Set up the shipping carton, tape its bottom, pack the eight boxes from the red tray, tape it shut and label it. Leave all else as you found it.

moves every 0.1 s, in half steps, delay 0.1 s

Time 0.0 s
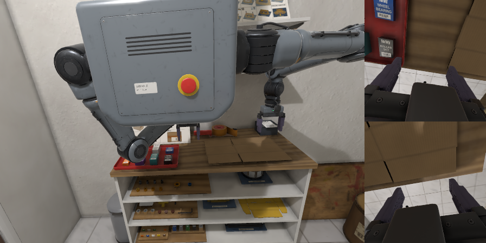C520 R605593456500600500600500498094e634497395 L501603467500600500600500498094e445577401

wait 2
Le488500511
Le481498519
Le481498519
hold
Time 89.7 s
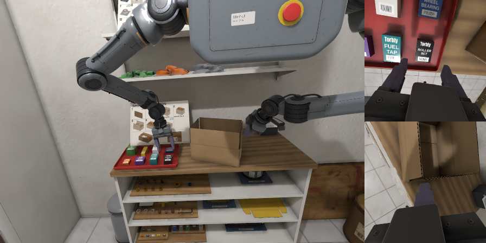C520 R569589441473578556526450582000e661533371 L470613461507600501600493496071e417506412

R498500500
hold
hold
hold
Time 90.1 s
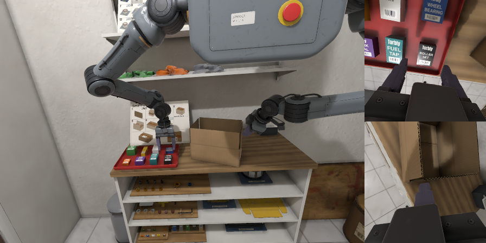C520 R569589441473578556526450583000e661533371 L470614463500600500600500497071e421512415

L502544500
L502584502500498500500
L504588498
L500568500
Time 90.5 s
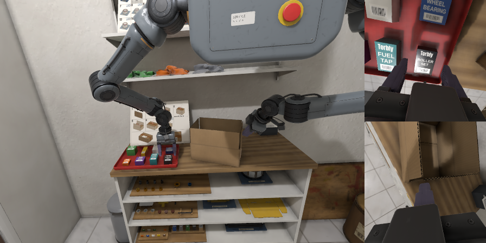C520 R569589441473578556526450583000e661533371 L471626463500600500600500498071e425517414

L498536502
L500510500
hold
L500500498500500500460
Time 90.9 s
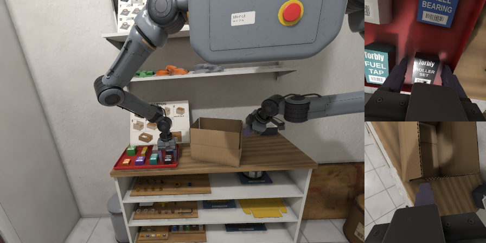C520 R569589441473578556526450583000e661533371 L471632463500600500600500498071e429522414

L500500500500500500460
L500500500500500500460
hold
L500500500500500500460
L500500500500500500460
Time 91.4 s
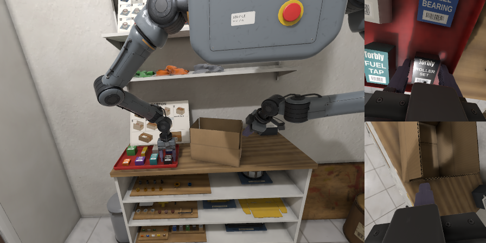C520 R569589441473578556526450583000e661533371 L471632463500600500600500498052e429522414

L500500500500500500490
L500500500500500500490
L500492500500500500490
L500454500
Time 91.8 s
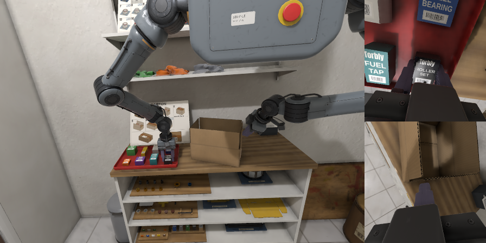C520 R569589441473578556526450583000e661533371 L471632463500600500600500498043e429522414

L500420500
L498438502
hold
hold
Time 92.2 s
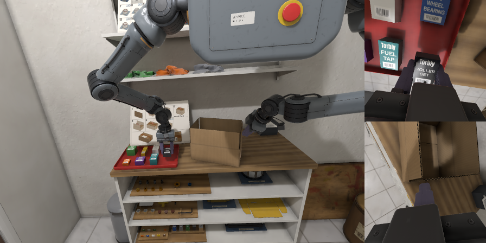C520 R569589441473578556526450583000e661533371 L471620463500600500600500498043e424516414

hold
hold
hold
hold
L518454535526494503500
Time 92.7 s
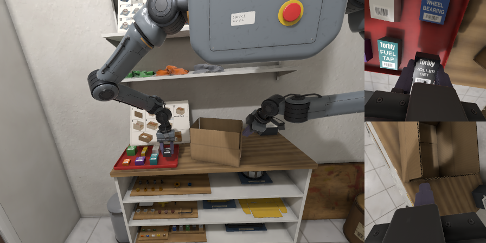C520 R569589441473578556526450583000e661533371 L471621463500600500600500498043e424516414

L535408568552488506500
L539398570556488505500e467452488
L539408562550488504500
L539416556544490504500
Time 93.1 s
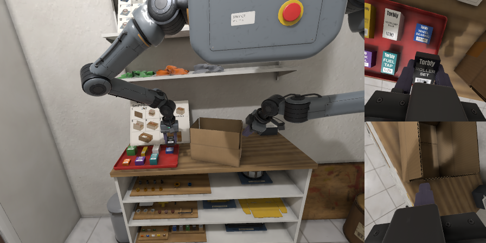C520 R569589441473578556526450583000e661533371 L478603475495594533600503506043e418508411

L538428546536496504500
L540436540530498507500
L546436538524502507500
L566434533514510509500
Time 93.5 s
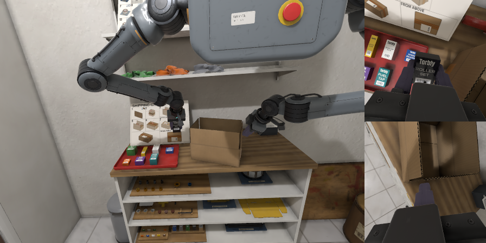C520 R569589441473578556526450583000e661533371 L485589484491584554599504510043e418507413

L581440528505518514500
L583456516495522514500
L576470506487524513500
L570480499481524513500
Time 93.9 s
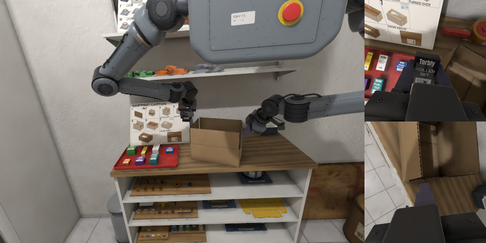C520 R569589441473578556526450583000e661533371 L502577490491580559599512499043e426516421

L582488496475528513500e620606460
L600494493469532514500e642594491
L609518483466526510500e639570507
L603544473466518506500
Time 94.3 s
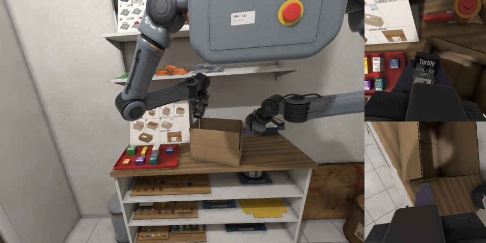C520 R569589441473578556526450583000e661533371 L520574488494590544595519474043e451539412

L594570463466510500500
L590586458468504494500
L588592458470500491500
L584592460470500493500
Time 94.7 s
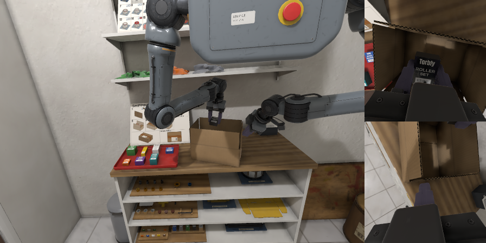C520 R569589441473578556526450583000e661533371 L544591479497599517592510462043e482548409

L566598467476500495500
L545608478484500495500
L519614489492500496500
L506614498
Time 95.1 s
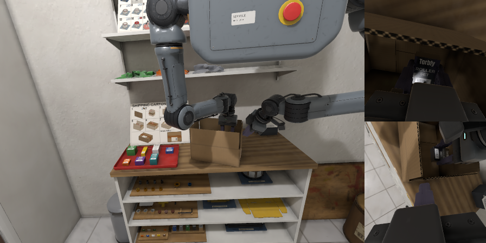C520 R569589441473578556526450583000e661533371 L557611473500600501592501461043e495549407

L498588500
L496556500502500500515
L496526502
L498508504
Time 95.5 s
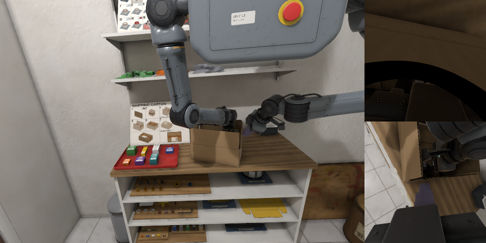C520 R569589441473578556526450583000e661533371 L558630472500600499592500461043e499548409

hold
hold
hold
hold
hold
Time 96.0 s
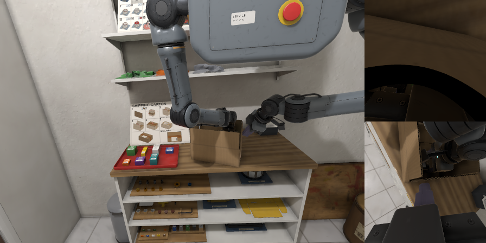C520 R569589441473578556526450583000e661533371 L557631473500600500592500461058e499548410

L500448500
L498396500
L494382502
L484388507502500502500
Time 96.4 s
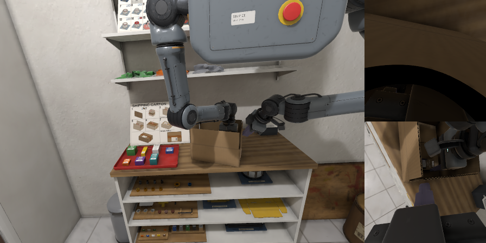C520 R569589441473578556526450583000e661533371 L557614473500600500592500461058e495549407

L461398518508500502500
L437410527514500501500
L420418534516500503500
L414420538518500503500
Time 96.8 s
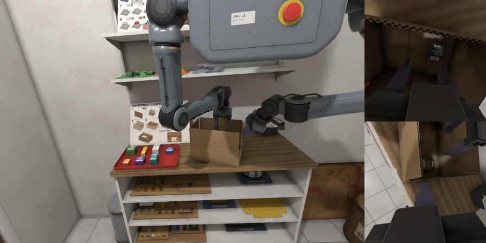C520 R569589441473578556526450583000e661533371 L547595477500600508592503461058e488549406

L414424538520498503500
L412430534520498501500
L409448530526492499500
L405468525530484497500
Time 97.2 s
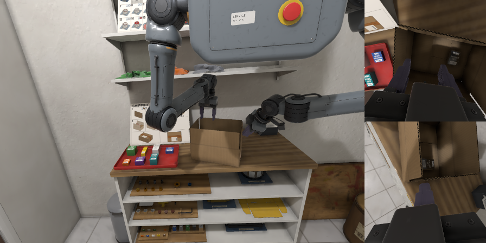C520 R569589441473578556526450583000e661533371 L528579486499597524593510464058e477548404

L397492517536476492500
L396512509541470488500
L400524503539470486500
L404530505531472486503e414444450
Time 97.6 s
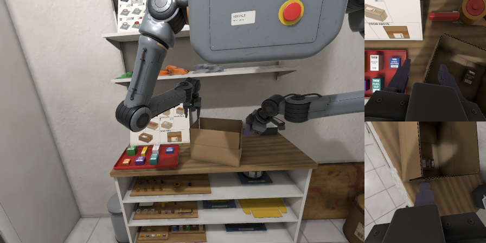C520 R569589441473578556526450583000e661533371 L506579489499587549598510485058e455541392

L414542504516476489500e475472443
L420550504500482492507e529502441
L434558501484488495500e578530456
L442564499472494495511e604548489
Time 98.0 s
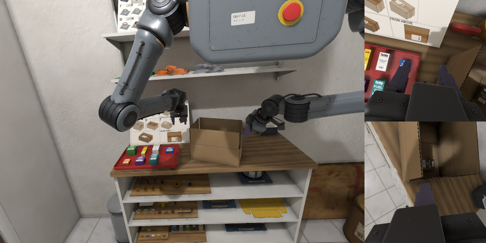C520 R569589441473578556526450583000e661533371 L487588490496584555600503502064e448535380

L450566498464498496500e620556532
L456566498456502498500e626554572
L462568496450506498505e619544604
L462574498446506497500
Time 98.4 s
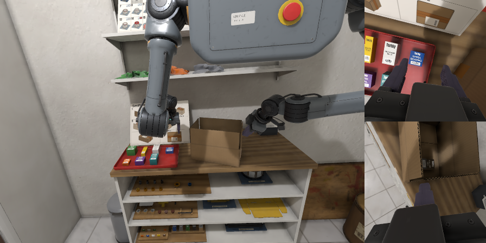C520 R569589441473578556526450583000e661533371 L476603490498596529600502502074e473546385

L466566498448506496500
L482534499468504500500
hold
hold
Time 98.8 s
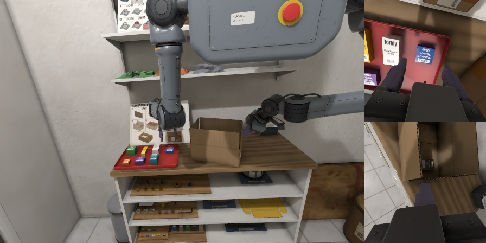C520 R569589441473578556526450583000e661533371 L471614489500600500600500499074e486549407

hold
hold
L500542504500502500500
L500584506
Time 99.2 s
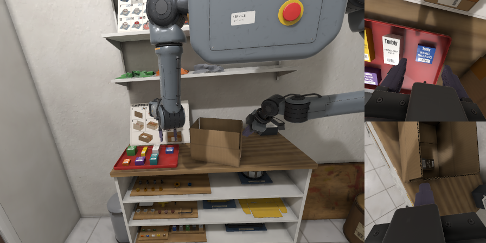C520 R569589441473578556526450583000e661533371 L471615490500600500600500499074e485549407

L496586500
L498568500
L500538500
L500512500
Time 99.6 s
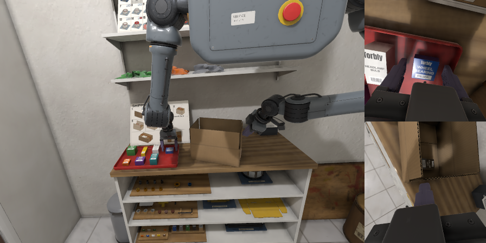C520 R569589441473578556526450583000e661533371 L471632490500600499600500498074e472547409

hold
L500500500500500500460
L498500500500500500460
L500500500500500500460
L500500500
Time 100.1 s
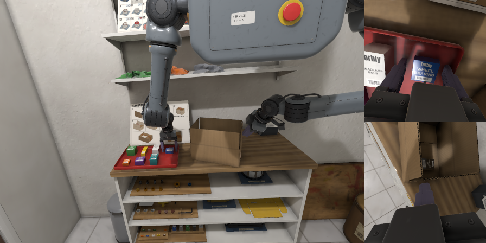C520 R569589441473578556526450583000e661533371 L470633490500600500600500498073e471547409

L500500500500500500460
L500500500500500500460
L500498500500500500490
L500498500500500500490
L500492500500500500490
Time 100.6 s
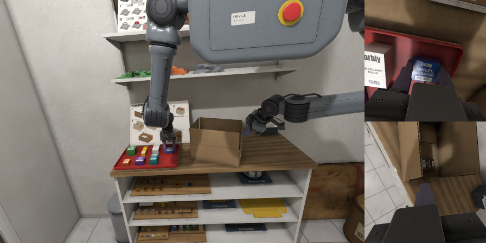C520 R569589441473578556526450583000e661533371 L471632490500600500600500498047e472547409

L500454502
L500420502
L500440500
L500478498
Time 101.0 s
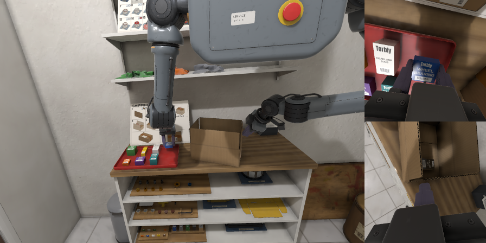C520 R569589441473578556526450583000e661533371 L470621490500600500600500498047e477548407

hold
hold
hold
hold
L518456501526498501500
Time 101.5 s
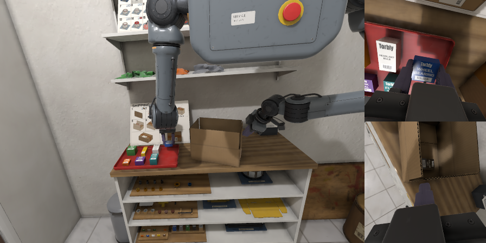C520 R569589441473578556526450583000e661533371 L470620490500600500600500498047e479548407

L536410502552494504500
L544400496556494503500
L544404502554496501500
L546408506548498502500
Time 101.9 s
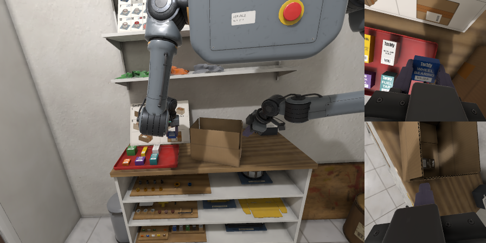C520 R569589441473579556526450583000e661533371 L478603490497594533600502502047e472546388

L554414501540502502500
L560420499530506505500
L570428497516512505500
L580438496500518508500
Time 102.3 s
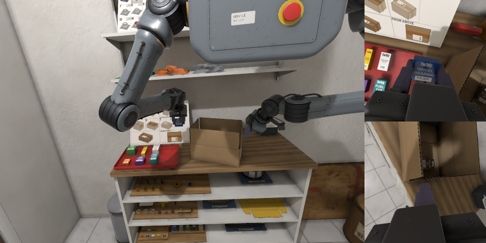C520 R569589441473578556526450583000e661533371 L490584490496582557600504500047e448535380

L590452498484524511500
L596464497471528513500
L604480495461530514500
L604496493457530512500
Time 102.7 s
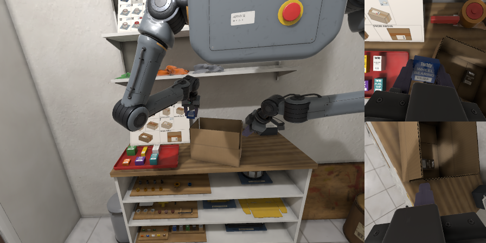C520 R569589441473578556526450583000e661533371 L510575489499589545597511480047e453540392

L594522490460524508500
L581550484466516504500
L569578479470508501500
L563596477474502499500
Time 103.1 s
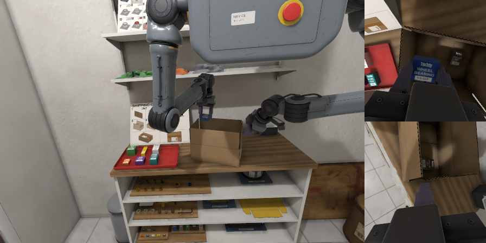C520 R569589441473578556526450583000e661533371 L529582486499598518592508462047e479549402

L557606477478500497500
L549608480482500497500
L533610486488500497500
L516614493494500498500
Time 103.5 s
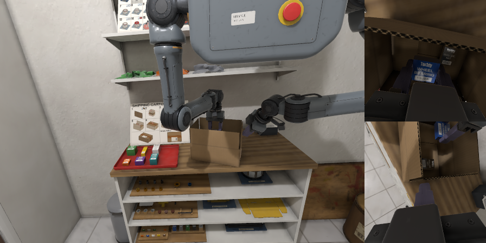C520 R569589441473578556526450583000e661533371 L541606481499600502592501461047e490549404

L504612498
L500598500
L498570500
L498540502502500500515
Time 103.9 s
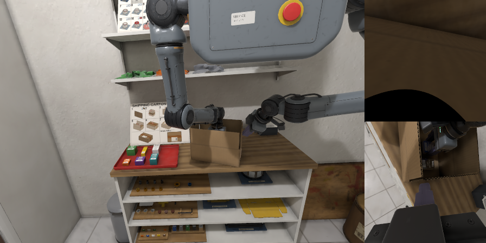C520 R569589441473578556526450583000e661533371 L542629480500600500592500461047e494549408

L498516502500500500500
hold
hold
hold
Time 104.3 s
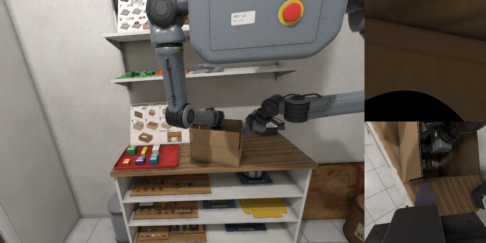C520 R569589441473578556526450583000e661533371 L542632480500600500592500461057e494549409

hold
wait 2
L500448500
L500394500
L496376502502500500500
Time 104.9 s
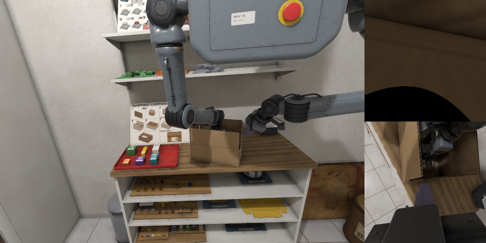C520 R569589441473578556526450583000e661533371 L542628480500600500592500461062e493549408

L490380504506500502500
L473384513518500505500
L455386522530500507500
L443392525536498508500
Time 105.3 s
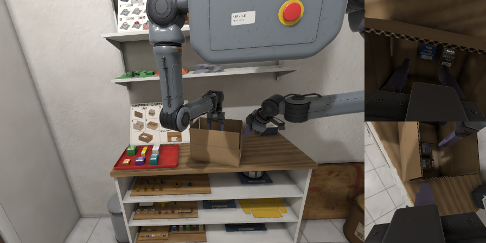C520 R569589441473578556526450583000e661533371 L540601482499600507592504461062e487549404

L437400527540496508500
L425420526540490502500
L415446520538482496500
L414478510534476492500
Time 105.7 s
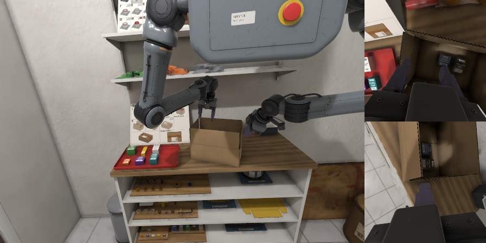C520 R569589441473578556526450583000e661533371 L526580488494593536593518468062e461544409

L416500508531474488500
L412514506527470485500
L398526505523468483500
L396534503517472483500e428410505
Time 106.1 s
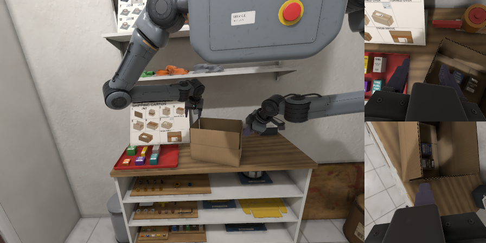C520 R569589441473578556526450583000e661533371 L507578490492583556599515492062e431523418

L406538503505480488500e454448466
L420542498494486490500e470470453
L428542501488492493500
L432544501480498493500
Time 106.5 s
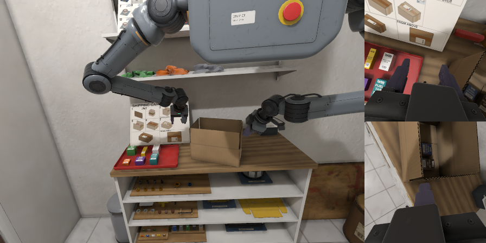C520 R569589441473578556526450583000e661533371 L486587491490581558599505509062e419509415

L436546499476500493500
L432550499470502495500e499496512
L420564500456508496500e508504538
L408572500446512495503e523520553
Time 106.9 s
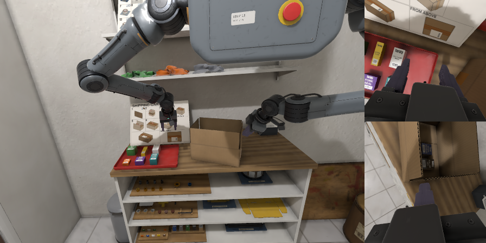C520 R569589441473578556526450583000e661533371 L471597491494590543600502509062e418507412

L412570496446512495500
L422564494450512496500
L452540496466508498500
L484514501
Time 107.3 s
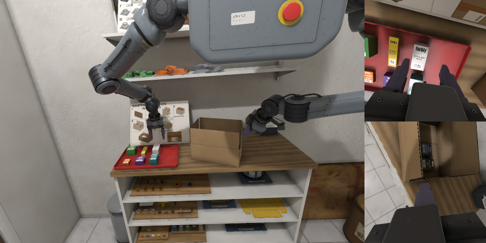C520 R569589441473578556526450583000e661533371 L450613490500600503600500500065e426514426

hold
hold
L500500502500500500500
hold
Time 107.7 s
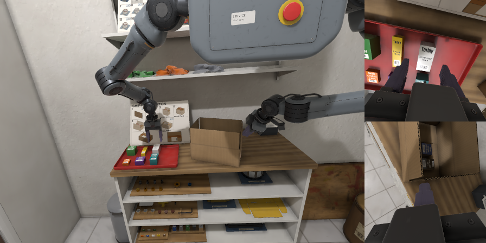C520 R569589441473578556526450583000e661533371 L450614490500600500600500499065e426514427

hold
L500534498500502500500
L502566498
L504570496
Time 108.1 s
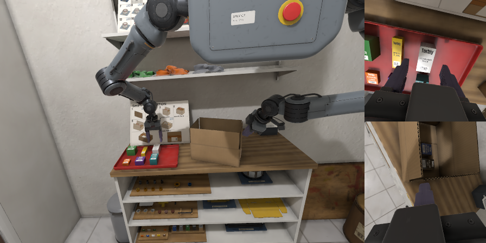C520 R569589441473578556526450583000e661533371 L449617491500600500600500498065e428515427

L502554500
L498530500
L500510500
hold
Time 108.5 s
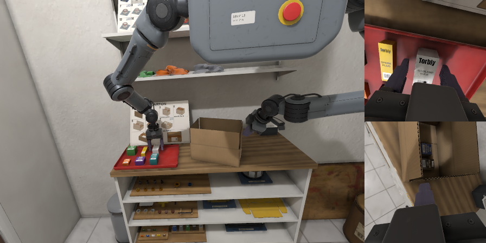C520 R569589441473578556526450583000e661533371 L450629490500600500600500498065e433521429

L500500500500500500460
L500500500500500500460
L500500500500500500460
hold
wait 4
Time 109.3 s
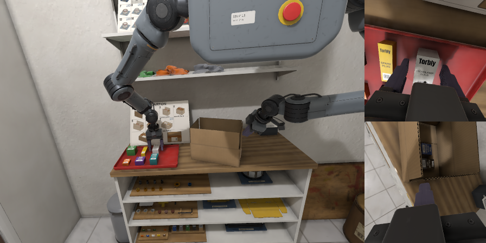C520 R569589441473578556526450583000e661533371 L450629490500600500600500498065e433521429

L500500500500500500460
L500500500500500500460
L500500500500500500490
L500500500500500500490
L500492500500500500490
